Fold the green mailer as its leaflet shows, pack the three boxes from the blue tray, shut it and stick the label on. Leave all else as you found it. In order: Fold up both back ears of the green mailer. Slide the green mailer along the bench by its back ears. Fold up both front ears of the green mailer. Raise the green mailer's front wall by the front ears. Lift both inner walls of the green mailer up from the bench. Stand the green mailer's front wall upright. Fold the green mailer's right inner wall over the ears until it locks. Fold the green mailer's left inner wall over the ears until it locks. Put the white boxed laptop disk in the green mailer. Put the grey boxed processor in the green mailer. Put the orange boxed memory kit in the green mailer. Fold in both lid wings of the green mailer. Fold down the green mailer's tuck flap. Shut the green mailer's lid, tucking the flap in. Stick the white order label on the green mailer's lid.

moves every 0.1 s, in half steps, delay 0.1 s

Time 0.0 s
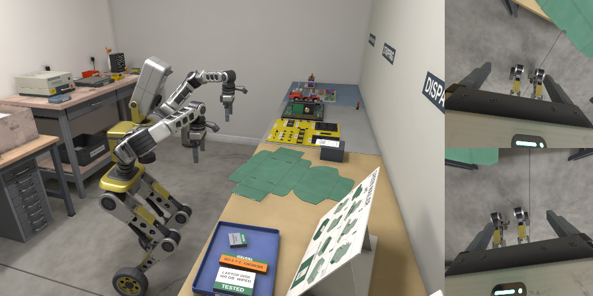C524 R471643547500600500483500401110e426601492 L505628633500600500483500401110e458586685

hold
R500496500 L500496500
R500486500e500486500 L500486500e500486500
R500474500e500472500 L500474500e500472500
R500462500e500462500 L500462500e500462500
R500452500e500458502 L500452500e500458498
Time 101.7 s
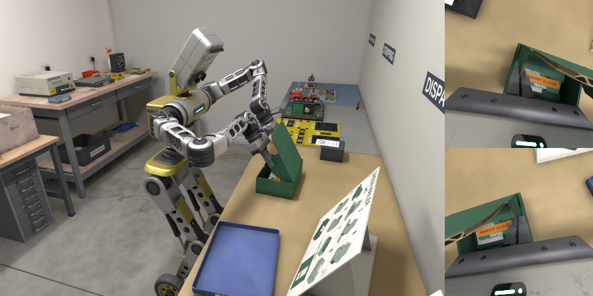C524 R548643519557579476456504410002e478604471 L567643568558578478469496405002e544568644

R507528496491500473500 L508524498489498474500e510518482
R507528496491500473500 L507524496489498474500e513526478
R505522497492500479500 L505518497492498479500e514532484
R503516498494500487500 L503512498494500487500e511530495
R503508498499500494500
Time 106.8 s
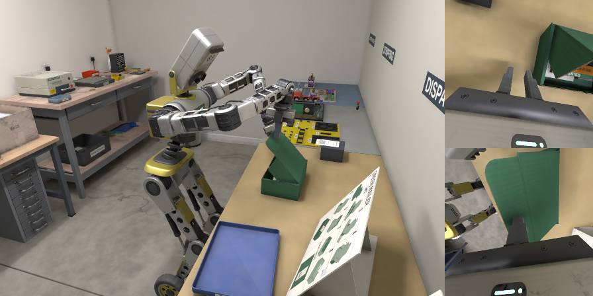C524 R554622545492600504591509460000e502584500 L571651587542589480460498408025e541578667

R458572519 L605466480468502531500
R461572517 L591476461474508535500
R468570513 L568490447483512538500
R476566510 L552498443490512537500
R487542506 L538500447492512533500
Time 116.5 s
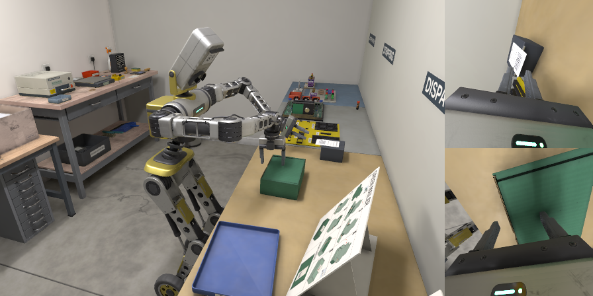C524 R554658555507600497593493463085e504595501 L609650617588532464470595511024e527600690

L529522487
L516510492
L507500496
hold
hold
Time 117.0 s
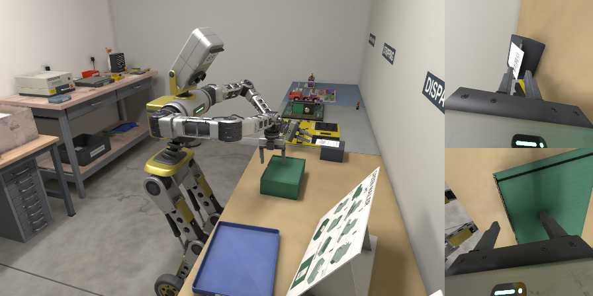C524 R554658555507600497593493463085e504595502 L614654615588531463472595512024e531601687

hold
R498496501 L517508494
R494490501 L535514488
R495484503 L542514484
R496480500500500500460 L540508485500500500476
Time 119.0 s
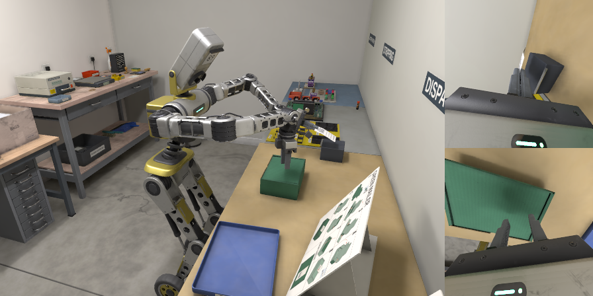C524 R562646525500600499503499400040e498590492 L613635598587532464470595513000e537591679

R512498458501548502500e494494494 L428502424501498502500
R513498457500548500500e498496497 L428502424
R510500459500546500500 L428502424499500503500
R506498475500528500500 L429502426499500503500
R502498492500510500500 L429502426501500502500e531496420
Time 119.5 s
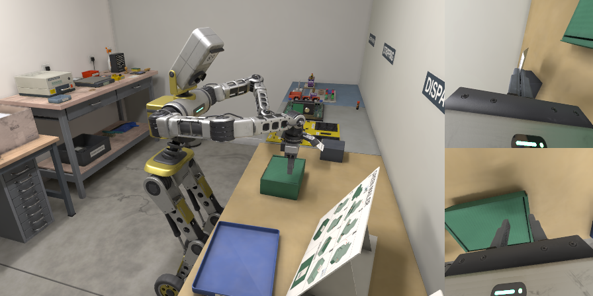C524 R565646515500600500464500407040e497590491 L593635578587534465468594513000e545590664

L428502424501500502500e528494412
L426500425501500502500e524500408
L427500427e518504402
L429502426501498502500e513506398
L428502424e506510398
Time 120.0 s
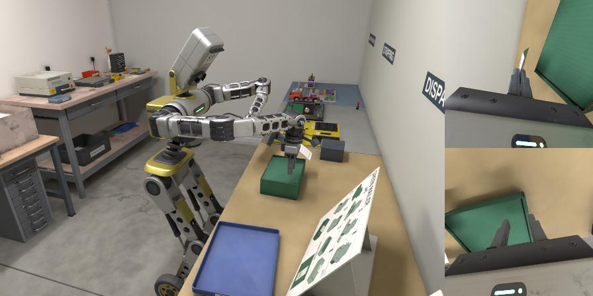C524 R565646515500600500463499407040e497590491 L573636557587536466467593513000e551590638

R500502500 L428502424499500503500e495502395
L429502426499500503500e485498392
L433502433501500502500
L458510458
L486514485
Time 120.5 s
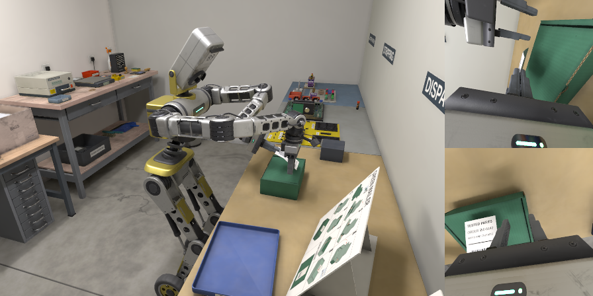C524 R565646515500600500463500407040e497590491 L556637540586537466465593514000e548592613

L502510499500500500500
L501504502
hold
hold
L502514499500498500500
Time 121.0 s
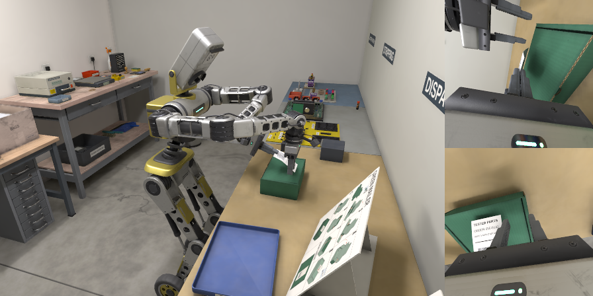C524 R565646515500600500463500407040e497590491 L556638540586537466465593514000e548593613

R504502507 L499530498500496500500
R516508542 L495536499500496500500
R529518578 L493532500
R533536585500498500500 L490532504
R527548568 L489532505
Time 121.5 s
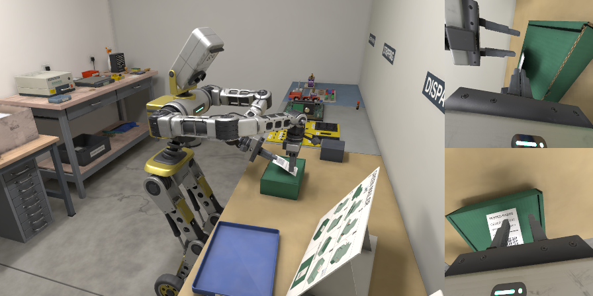C524 R570650528499600500464500407040e504593502 L554647540587537468465593513000e547599610

R513544537 L488532503e494514487
R503532512 L489530505500500500510
R500516500 L492518502500500500509
R502506499 L499506505500498500500
L511500526500486500500
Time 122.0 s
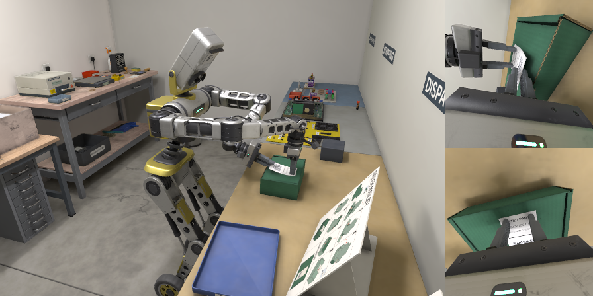C524 R572657533500600500464500407040e506597506 L552652541587537469465593513009e546602608

L521500550501474502500
L524500563501468502500
R499504498 L525498564500468500500
R497490499e497486495 L530490564499466498500e508500521
R488478503 L537480564501468502522e508468521
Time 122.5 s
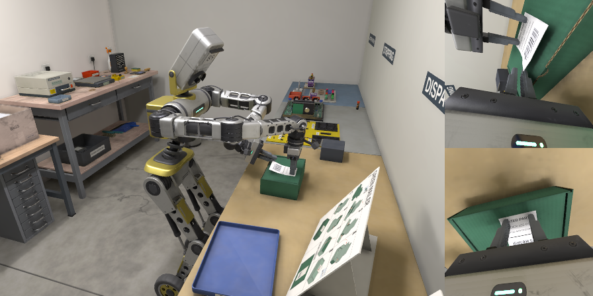C524 R572656533500600500464500407040e505596506 L558652557593537494463593502008e548604613

R460478515 L547470565501480513500
R437494524 L553468568500494526500e517422593
R455514518 L557470571500502531500
R484526505 L556468569501504532500
R498524501 L558470568499504533500
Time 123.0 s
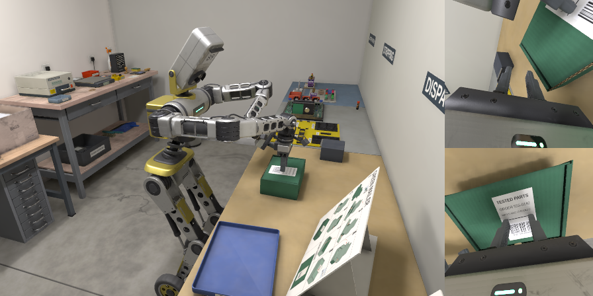C524 R562656536500600500464500407040e502594498 L573643575582557501443582500031e551588639

R500506500 L558466568499504533500
R497488502 L556466569501502532500
R487474506 L553470564499502529500
R458478516 L533480538499502517500
R436494525 L511492514
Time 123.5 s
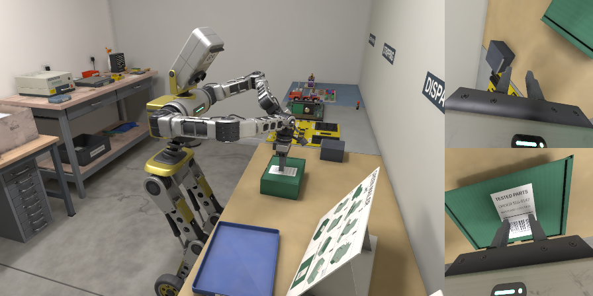C524 R558654538500600500464500407040e500592495 L586635591564576498424564501031e545584664

R454516516
R484532505e496508493
R498526501
R500506500
R500490500
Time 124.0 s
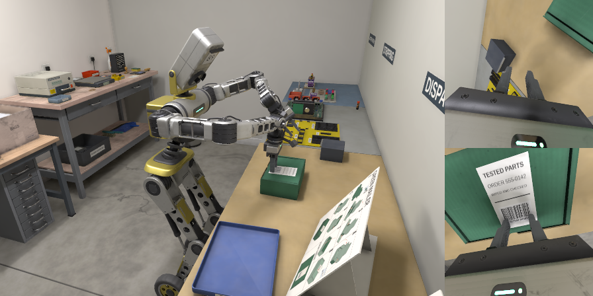C524 R552657540500600500464500407040e499593493 L586635592564576498424565501031e544585664

R501472497
R502442485
R498422466
R489430436
R481454411e453476447
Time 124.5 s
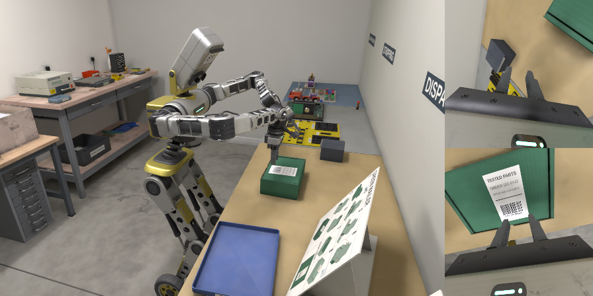C524 R551643533500600500464500407040e495587488 L586635592565576498424565501031e545585664

R476466400e447482443
R475466398e443488446
R476466400e445490452
R478470406
R485480441
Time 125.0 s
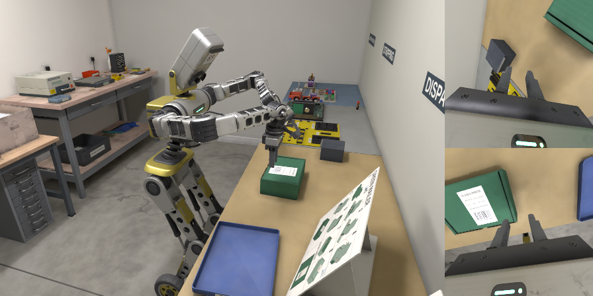C524 R545634506500600500464500407040e480583474 L586635591565576498424565501031e545585664

hold
hold
hold
hold
hold
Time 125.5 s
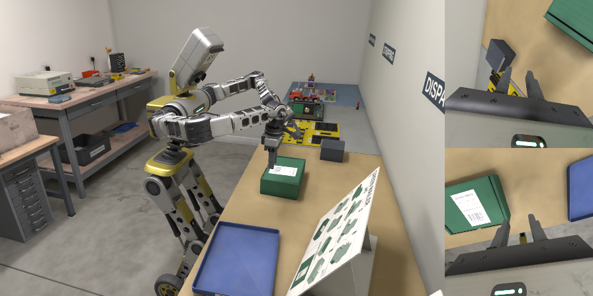C524 R544633503500600500464500407040e479583473 L586635591565576499424565501031e545585664

hold
hold
hold
hold
hold
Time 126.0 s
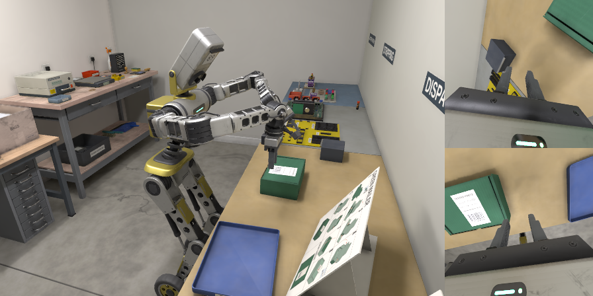C524 R544633503500600500464500407040e479583473 L586635591565576499424565501031e545585664

done
